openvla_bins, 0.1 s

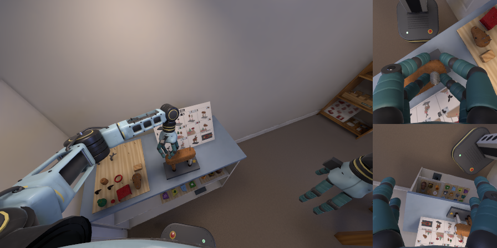R 412 204 385, -1 68 73, -80 43 -41, 112, tips 19 -66 131, 19 66 131, -19 66 131, -19 -66 131. L -94 151 631, -9 92 39, -98 -15 14, 13, tips 19 14 131, 19 -15 131, -19 -14 131, -19 15 131. Base. Camera 799, 0 -68 -73

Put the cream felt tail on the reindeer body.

128 128 128 128 128 128 255 128 128 128 128 128 128 128 128 128 128 128 128 128 129 129 130 128 128 29 128 128 128 128 128 128 128 128 128 128 128 128 128 128 128
